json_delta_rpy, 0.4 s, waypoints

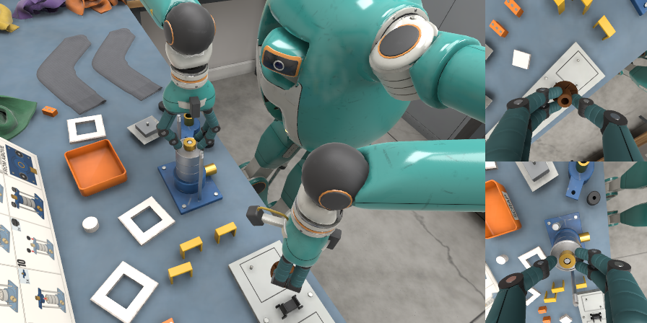R 388 100 142, 0 -1 -100, -99 12 0, 26, tips 0 -22 145, 12 21 147, -12 21 147. L 335 398 122, 0 0 -100, -70 -71 0, 11, tips 0 15 145, 12 -14 145, -12 -13 145. Base. Camera 560 542 629, -38 -55 -75, -88 45 12

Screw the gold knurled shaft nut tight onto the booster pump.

{"right": {"position": {"x": -0.2, "y": 1.3, "z": -0.4}, "rotation": {"roll": 0.3, "pitch": 0.4, "yaw": 51.6}, "thumb": {"thumb_x": 0.0, "thumb_y": 0.3, "thumb_z": 0.0}, "index": {"index_x": 0.0, "index_y": 0.2, "index_z": 0.0}, "middle": {"middle_x": 0.0, "middle_y": -0.1, "middle_z": -0.2}}, "left": {"position": {"x": 0.0, "y": 0.0, "z": -0.1}, "grip": 0.00, "thumb": {"thumb_x": 0.0, "thumb_y": -13.8, "thumb_z": -5.9}, "index": {"index_x": 0.0, "index_y": 11.0, "index_z": -4.0}, "middle": {"middle_x": 0.0, "middle_y": 11.0, "middle_z": -5.0}}, "base": {"forward": -0.1, "left": 0.2, "turn_left": 0.0}}
